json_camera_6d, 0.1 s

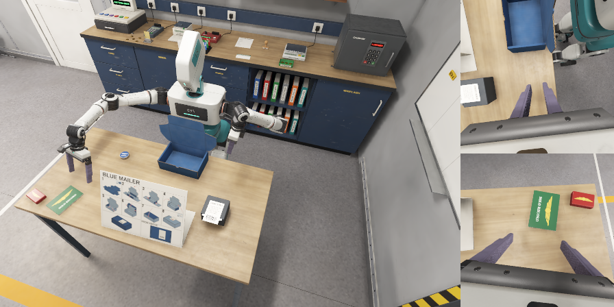R -795 114 1288, -21 85 49, -87 -39 31, 128. L 0 -24 1295, -20 61 76, 26 -72 65, 30. Base. Camera 1952, 3 -67 -75
{"right": {"position": [-0.795, 0.114, 1.288], "rotation": [-0.451, 0.357, -0.818, -0.868, -0.388, 0.309], "gripper": 0.128}, "left": {"position": [0.000, -0.024, 1.295], "rotation": [-0.945, -0.327, 0.020, 0.262, -0.718, 0.645], "gripper": 0.030}, "base": [0.000, 0.000, 0.000]}

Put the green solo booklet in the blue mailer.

{"right": {"position": [-0.804, 0.105, 1.296], "rotation": [-0.466, 0.351, -0.813, -0.859, -0.400, 0.320], "gripper": 0.128}, "left": {"position": [0.003, -0.025, 1.296], "rotation": [-0.947, -0.322, 0.016, 0.255, -0.720, 0.646], "gripper": 0.030}, "base": [0.002, 0.000, 0.022]}
